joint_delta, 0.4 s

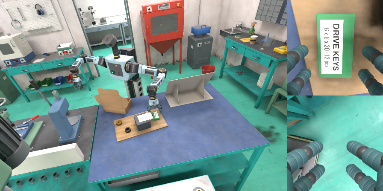R joints 128 81 -122 123 -87 82 -65, 421 -321 121, 17 4 -98, 26 -97 0, 30, tips 18 -23 131, 19 22 131, -19 23 131, -19 -23 131. L joints 116 119 -111 108 -107 87 -57, 300 590 48, 12 11 -99, 67 -74 0, 68, tips 18 42 131, 19 -42 131, -19 -42 132, -19 42 132. Torso joints 671. Base. Camera 1082 1155 936, -62 -52 -58, -57 81 -13

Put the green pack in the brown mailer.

R500498500499500499501499t500501499i500500500m500500500r500500500 L488492466483494450501501t500500500i500500501m500500500r500500500 B500500500
